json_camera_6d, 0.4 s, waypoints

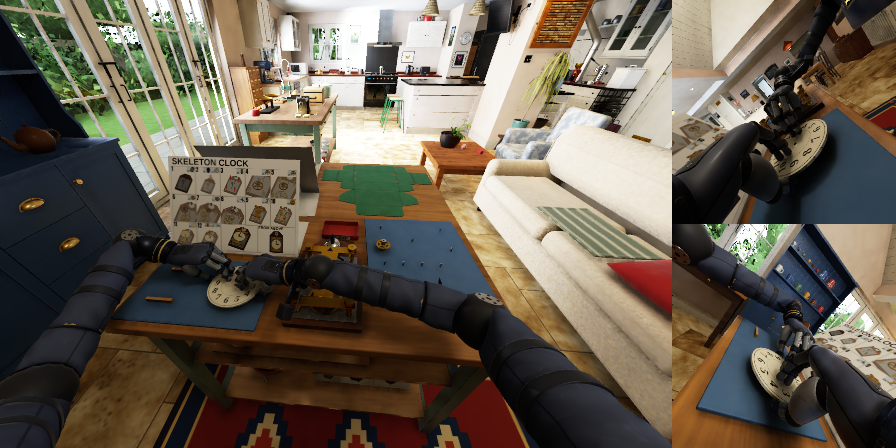R -220 168 582, -48 60 64, -82 -57 -9, 26, tips 16 26 124, 24 67 125, 6 67 125, -10 43 57, -22 42 52. L -311 147 610, 50 69 53, -86 41 29, 28, tips 15 -26 124, 24 -68 125, 6 -69 125, -10 -41 66, -22 -39 60. Base. Camera 514, 0 -80 -60
{"right": {"position": [-0.220, 0.168, 0.582], "rotation": [-0.308, 0.567, -0.764, -0.820, -0.565, -0.090], "gripper": 0.026, "thumb": [0.016, 0.026, 0.124], "index": [0.024, 0.067, 0.125], "middle": [0.006, 0.067, 0.125], "ring": [-0.010, 0.043, 0.057], "little": [-0.022, 0.042, 0.052]}, "left": {"position": [-0.311, 0.147, 0.610], "rotation": [0.019, 0.600, -0.800, -0.864, 0.413, 0.289], "gripper": 0.028, "thumb": [0.015, -0.026, 0.124], "index": [0.024, -0.068, 0.125], "middle": [0.006, -0.069, 0.125], "ring": [-0.010, -0.041, 0.066], "little": [-0.022, -0.039, 0.060]}, "base": [0.000, 0.000, 0.000]}

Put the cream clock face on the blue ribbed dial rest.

{"right": {"position": [-0.221, 0.168, 0.582], "rotation": [-0.308, 0.566, -0.765, -0.824, -0.561, -0.083], "gripper": 0.026, "thumb": [0.016, 0.026, 0.124], "index": [0.024, 0.069, 0.125], "middle": [0.007, 0.069, 0.125], "ring": [-0.010, 0.043, 0.060], "little": [-0.021, 0.040, 0.056]}, "left": {"position": [-0.310, 0.146, 0.610], "rotation": [0.019, 0.599, -0.800, -0.865, 0.411, 0.287], "gripper": 0.032, "thumb": [0.016, -0.025, 0.124], "index": [0.024, -0.071, 0.125], "middle": [0.007, -0.073, 0.125], "ring": [-0.010, -0.041, 0.067], "little": [-0.021, -0.039, 0.059]}, "base": [0.000, 0.000, 0.000]}
